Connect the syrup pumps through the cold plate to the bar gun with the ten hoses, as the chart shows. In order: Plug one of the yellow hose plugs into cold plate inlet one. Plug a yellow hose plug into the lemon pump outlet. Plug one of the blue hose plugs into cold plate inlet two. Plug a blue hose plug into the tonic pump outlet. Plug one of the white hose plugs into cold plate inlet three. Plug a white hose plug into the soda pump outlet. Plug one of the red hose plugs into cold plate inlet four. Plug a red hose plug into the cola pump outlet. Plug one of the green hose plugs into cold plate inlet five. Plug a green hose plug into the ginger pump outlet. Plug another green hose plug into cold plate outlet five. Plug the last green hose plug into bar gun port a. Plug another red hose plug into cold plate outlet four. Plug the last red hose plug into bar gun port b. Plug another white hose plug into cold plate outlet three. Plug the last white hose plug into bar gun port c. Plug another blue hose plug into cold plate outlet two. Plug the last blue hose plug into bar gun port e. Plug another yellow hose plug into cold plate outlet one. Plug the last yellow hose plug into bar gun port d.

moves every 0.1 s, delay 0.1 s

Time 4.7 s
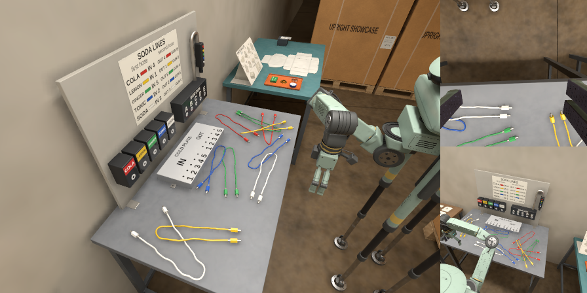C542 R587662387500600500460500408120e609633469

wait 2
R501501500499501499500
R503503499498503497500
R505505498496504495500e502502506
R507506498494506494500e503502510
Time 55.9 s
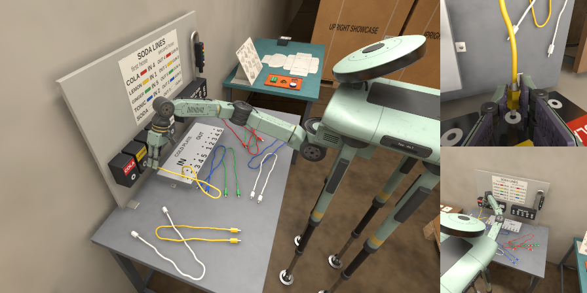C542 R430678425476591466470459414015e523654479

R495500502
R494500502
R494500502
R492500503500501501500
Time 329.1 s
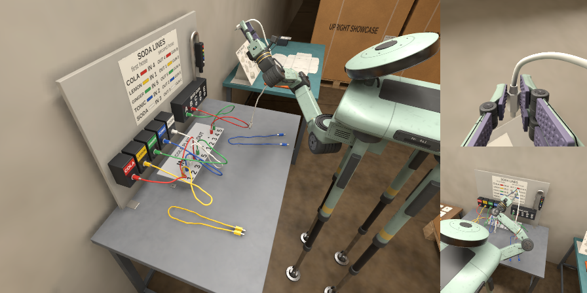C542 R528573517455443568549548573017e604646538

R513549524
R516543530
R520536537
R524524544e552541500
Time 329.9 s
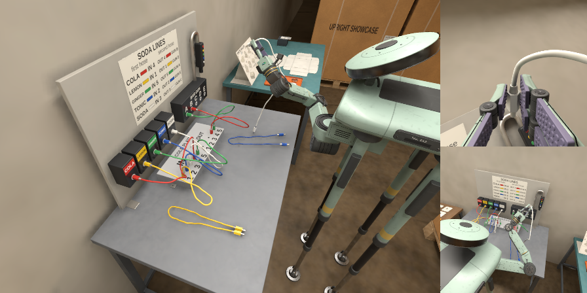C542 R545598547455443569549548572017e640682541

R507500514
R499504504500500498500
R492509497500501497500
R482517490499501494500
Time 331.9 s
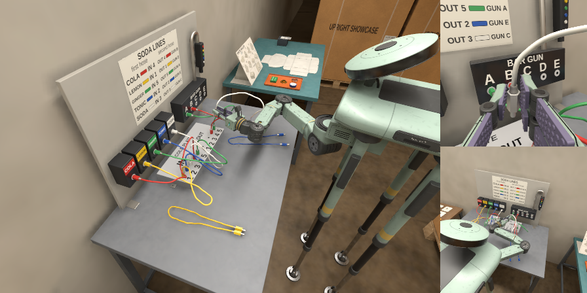C542 R496669502428500569569510572017e588679538

R490553467497496487500
R493558478498497490500
R494558493499498493500
R491546518499498496500
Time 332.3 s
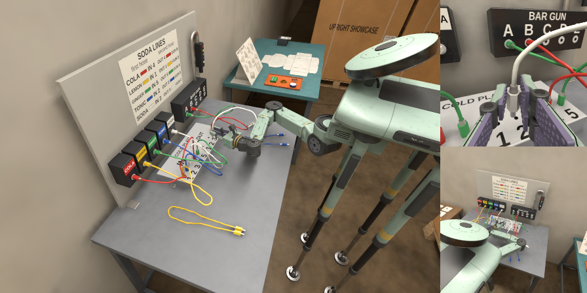C542 R493693490426514566567501575017e576686532

R487530541
R487514548
R488504544
R492498530
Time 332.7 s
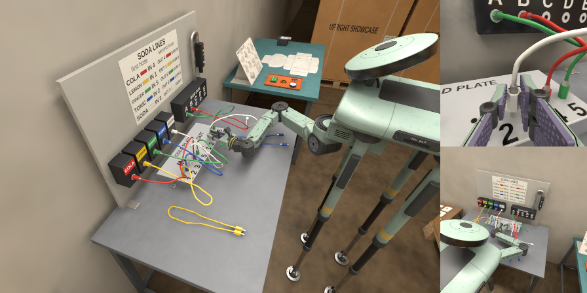C542 R488704506426516565566500575017e586690537

R495497519
hold
R500499503
hold
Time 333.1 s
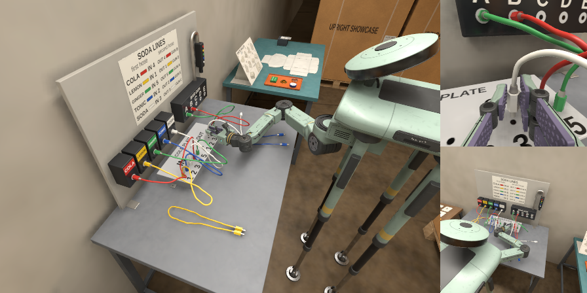C542 R486704512426516565566500575017e592688539

hold
hold
hold
hold
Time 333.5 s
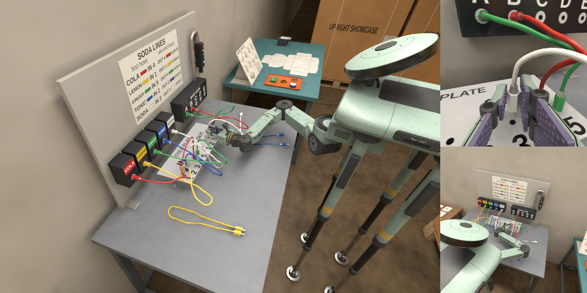C542 R486703512426516565566500575017e593688539

hold
hold
hold
R499503499501500500500
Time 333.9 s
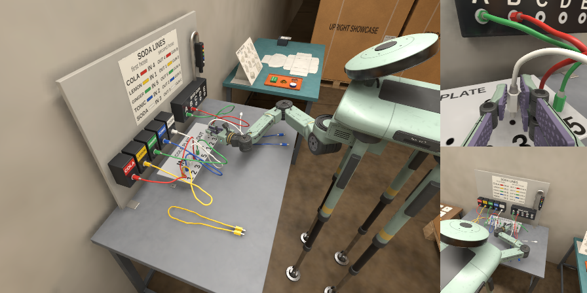C542 R486703512426516565566500575017e593688539

R499506498502500499500
R499507499502500499500
R500506500
R500505500
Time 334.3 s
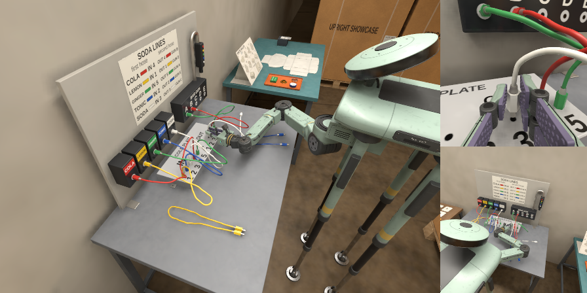C542 R486706512426515565566498575017e592689539

R500505500
R500506499
R500508500
R499512500499500498500
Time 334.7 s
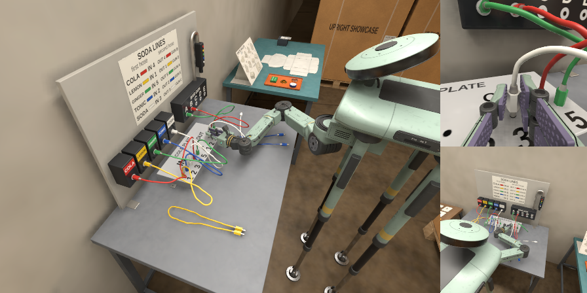C542 R486707512426514565566498575017e592689539

R498517501497500496500
R498518501496499495500
R498518501495499495500
R498518501496500495500
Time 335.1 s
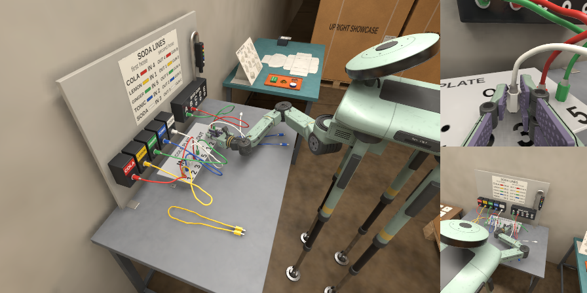C542 R486710512426517565565499576017e592691539

R498517501497500495500
R497513501496500494500
R497511502
R499505500500499499500
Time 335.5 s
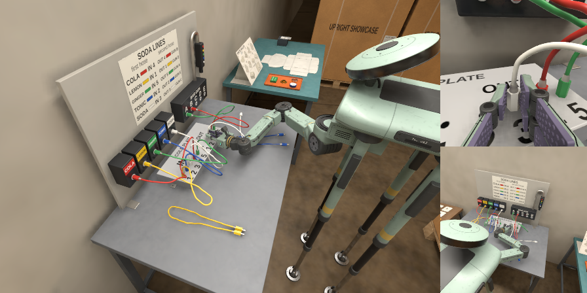C542 R486711512427521565566498575016e592691538

R500499499504499504500
R500498499503500504500
R499497500502500502500
hold
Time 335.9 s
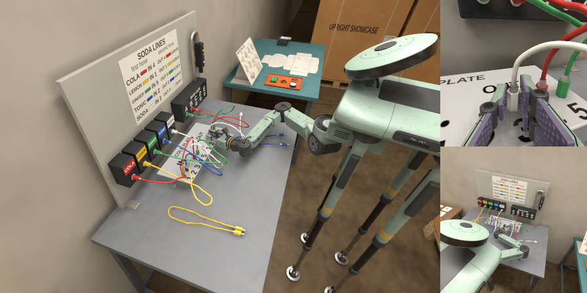C542 R486711512426516565566498575016e592691538

hold
R499497500500500501511
hold
hold
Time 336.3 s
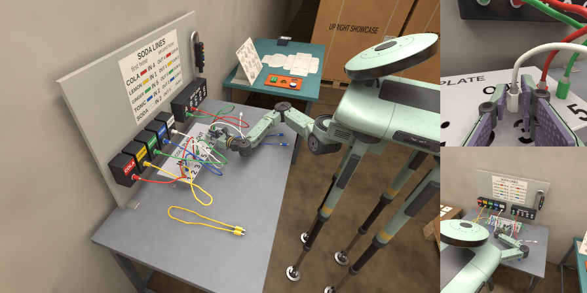C542 R486710512426516565566498575024e592691538

hold
R501500500
R505499497
R510498492500500499505
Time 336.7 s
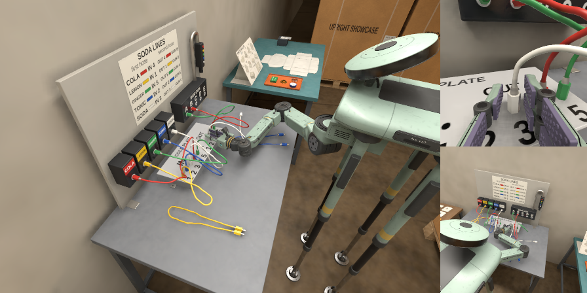C542 R486710512426516565566498575027e592691538

R519497484497500496500
R527495477492502490500
R533493471484504482500
R536491467479505476500e478503491
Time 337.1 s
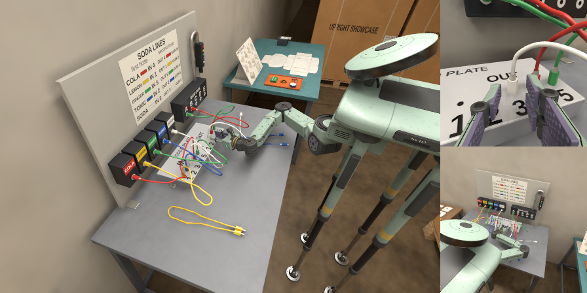C542 R495708504429528564566497575032e592691538

R534486470477507477500e473481492
R529480475478508481500e477452496
R520473483478513491500e486440498
R511467491477521504500e497441499
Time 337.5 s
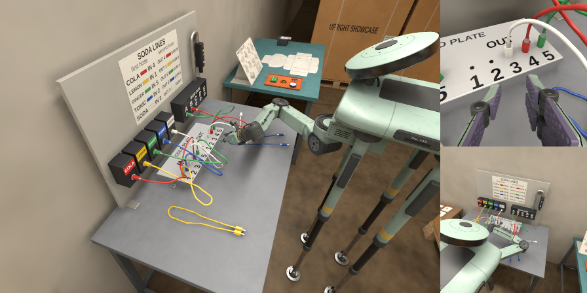C542 R508702493448565555573500569032e583683536

R505464500476527512500e508443499
R504465508477530514500e518446500
R505473518478531514500e530449501
R507485528479531514500e543455502
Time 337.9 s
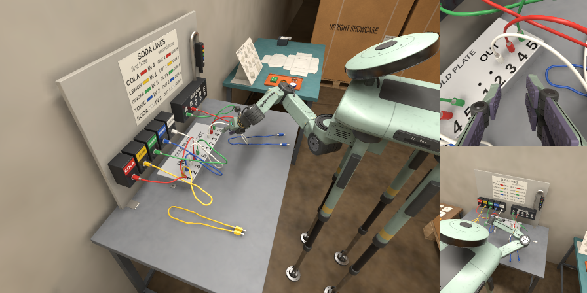C542 R511688494457575550590531531032e586660536

R509494535480530514500e545475505
R510497536481530513500e535500508
R510499536481531512500e530507508
R510500537482533512500e529500504
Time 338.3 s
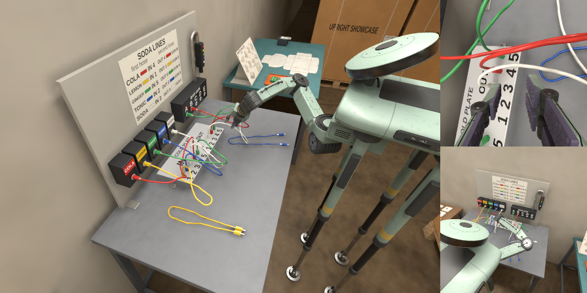C542 R514685508463581545584550479032e602649538

R510500537483533511500e526501503
R510500537484534511500e521508504
R510501537485534511500e517514505
R510501536486534510500e514512504
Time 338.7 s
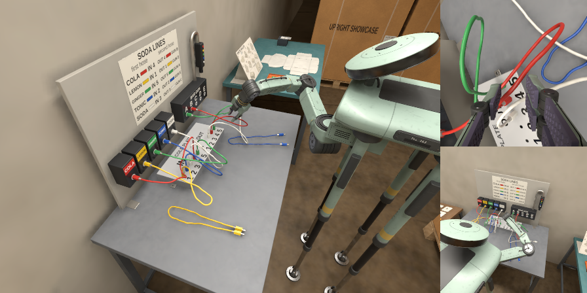C542 R518685523471587540553550432032e613651540

R510500537486535509500e512507502
R510500537486535509500e515493498
R510500536488535509500e514490497
R510499536489536508500e510497499
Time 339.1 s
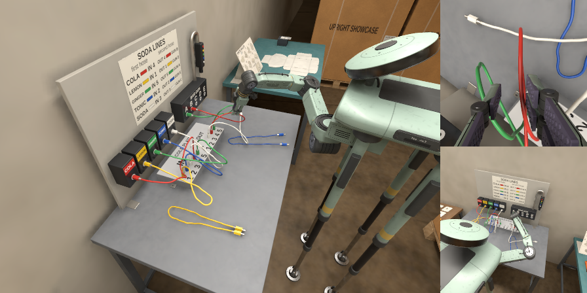C542 R522685539478591535505537407032e619653541

R510500536489537508500e504502500
R509501536490536507524e502504501
R510501537490537506500e500503501
R510501536491537506500e499500500
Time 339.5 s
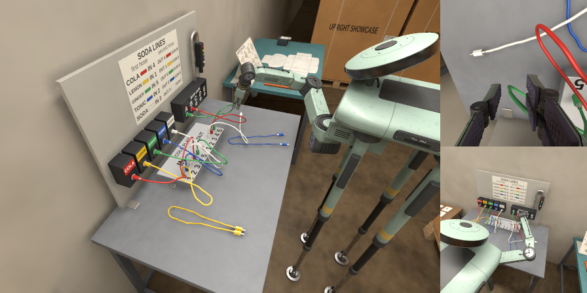C542 R527685556487595529447518417038e622653541

R510502536492537505500
R510503536493537505500
R509507535493539504500
R509512533494538503500e491503501
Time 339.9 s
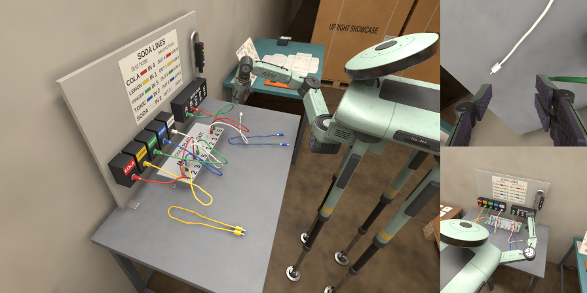C542 R531686569493597523413506450056e620654541

R507519528495537503500e492504501
R506527522496538502500
R504532514498532501500
R502535508499524501500
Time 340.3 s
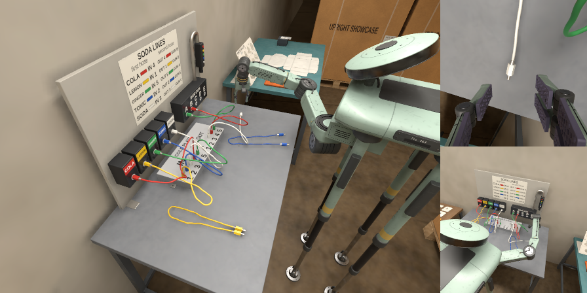C542 R534697581502599517400501508057e616659542

R502530504499514501500
R501521502
R500511501
R500504500501500500500
